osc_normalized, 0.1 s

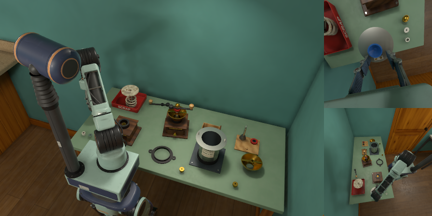R 444 365 153, -1 -1 -100, -100 1 1, 58. Base. Camera -604 -461 1274, 69 24 -68, 33 -94 1

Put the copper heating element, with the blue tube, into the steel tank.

[0.000, 0.000, 0.000, 0.000, 0.000, 0.000, 0.74, 0.000, 0.000, 0.000]
